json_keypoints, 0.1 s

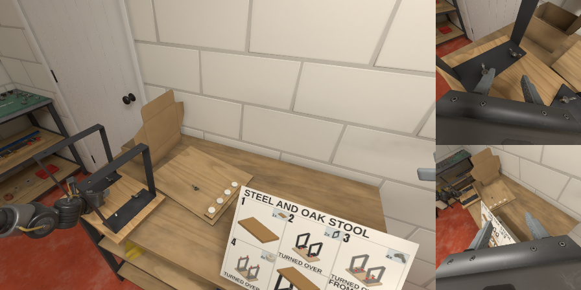R 482 -319 471, 58 58 -57, 71 -70 0, 70. L 603 589 61, 80 24 -54, 29 -96 0, 56. Base. Camera 136 15 729, 78 14 -60, 18 -98 0
{"right": {"points": [412.8, -388.6, 539.3, 450.4, -287.2, 470.5, 514.1, -350.5, 470.7]}, "left": {"points": [506.1, 560.4, 126.7, 613.6, 552.9, 61.6, 591.7, 625.6, 61.4]}, "base": [0.0, 0.0, 0.000]}

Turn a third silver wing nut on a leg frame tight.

{"right": {"points": [412.6, -387.6, 539.6, 450.2, -286.2, 470.8, 513.9, -349.5, 471.0]}, "left": {"points": [487.2, 579.1, 124.0, 594.3, 571.2, 58.3, 572.4, 643.8, 57.8]}}
